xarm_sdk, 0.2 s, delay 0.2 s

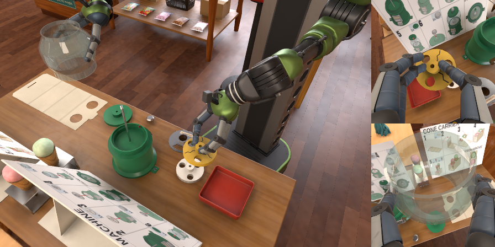R 671 -251 1108, 82 4 -57, 5 -100 0, 126, tips 0 -77 144, 12 77 145, -12 74 146. L 575 169 976, 74 5 -67, -17 -95 -26, 23, tips 0 18 145, 12 -25 147, -12 -18 148. Base. Camera 873 438 1502, -45 -49 -75, -74 67 0
right.set_servo_cartesian([670.6, -251.2, 1107.5, 179.9, -55.0, 3.1])
right.set_gripper_position(850)
right.move_thumb(0.0, -77.0, 143.5)
right.move_index(11.5, 77.3, 144.8)
right.move_middle(-11.5, 74.1, 146.1)
left.set_servo_cartesian([575.1, 168.9, 975.8, -159.0, -44.3, -24.8])
left.set_gripper_position(152)
left.move_thumb(0.0, 18.0, 144.8)
left.move_index(11.5, -25.4, 146.8)
left.move_middle(-11.5, -18.1, 148.0)
base.move(0.0, 0.0, 0.0)

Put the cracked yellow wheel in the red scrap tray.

right.set_servo_cartesian([670.3, -251.3, 1108.0, 180.0, -55.0, 3.1])
right.set_gripper_position(813)
right.move_thumb(0.0, -33.9, 151.6)
right.move_index(11.5, 30.4, 152.7)
right.move_middle(-11.5, 34.7, 152.8)
left.set_servo_cartesian([541.8, 236.5, 893.7, -157.8, -43.8, -15.3])
left.set_gripper_position(55)
left.move_thumb(0.0, 12.5, 143.1)
left.move_index(11.5, -25.4, 146.9)
left.move_middle(-11.5, -9.8, 145.4)
